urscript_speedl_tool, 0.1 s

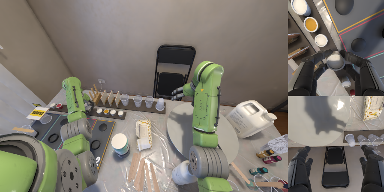R 243 486 412, 3 94 34, -99 -2 14, 126, tips 18 -74 147, 18 74 147, -18 74 147, -18 -74 147. L -420 688 473, -1 100 1, -58 1 -82, 16, tips 18 16 145, 18 -16 146, -18 -17 146, -18 16 145. Base. Camera 790, 0 75 66, 100 0 0

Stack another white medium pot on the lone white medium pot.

speedl(in_tool([0.000, 0.000, 0.000, 0.00, 0.00, 0.00]), a=5) # right
rq_move(0) # right
set_thumb([0.000, 0.000, 0.000]) # right
set_index([0.000, 0.000, 0.000]) # right
set_middle([0.000, 0.000, 0.000]) # right
set_ring([0.000, 0.000, 0.000]) # right
speedl(in_tool([0.076, 0.214, -0.064, 0.02, -0.02, -0.21]), a=5) # left
rq_move(251) # left
set_thumb([0.000, 0.000, 0.000]) # left
set_index([0.000, 0.000, 0.000]) # left
set_middle([0.000, 0.000, 0.000]) # left
set_ring([0.000, 0.000, 0.000]) # left
set_base([0.000, 0.000, 0.00])
